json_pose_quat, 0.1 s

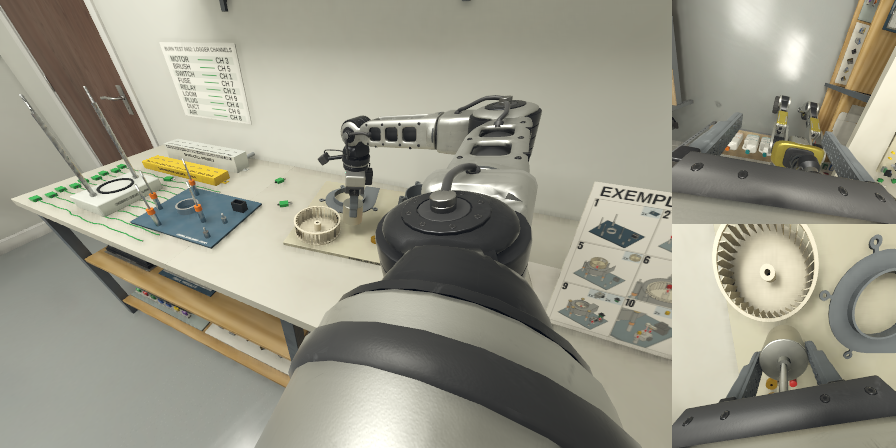R 261 -621 105, 0 0 -100, 35 -94 0, 57. L 299 164 443, 0 0 -100, 0 -100 0, 110. Base. Head -66 38. Camera 75 -80 486, 32 -72 -61, -91 -41 0
{"right": {"position": [0.261, -0.621, 0.105], "rotation": [0.000, 0.984, 0.178, 0.001], "gripper": 0.057}, "left": {"position": [0.299, 0.164, 0.443], "rotation": [0.000, 1.000, 0.000, 0.000], "gripper": 0.110}, "base": [0.000, 0.000, 0.000], "head": [-1.153, 0.662]}

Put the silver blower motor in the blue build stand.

{"right": {"position": [0.290, -0.593, 0.139], "rotation": [0.000, 0.984, 0.179, 0.001], "gripper": 0.047}, "left": {"position": [0.299, 0.164, 0.442]}, "head": [-1.152, 0.662]}
